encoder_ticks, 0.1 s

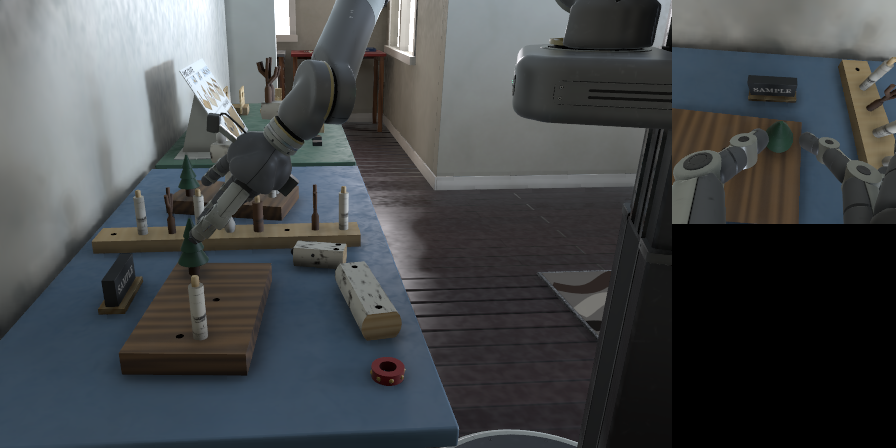R joints 36 80 58 126 46 -67 27, 610 189 119, 65 20 -73, 33 -94 4, 36, tips 0 -31 176, 30 124 157, 0 28 178, -30 122 159. Torso joints 901. Camera 164 927 438, 28 -89 -36, -96 -30 0
2453,2959,2709,3478,2569,1289,2357,36,0,-31,176,30,124,157,0,28,178,-30,122,159,901

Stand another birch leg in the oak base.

2496,2937,2713,3496,2572,1315,2339,37,0,-31,176,30,124,157,0,29,178,-30,126,155,903
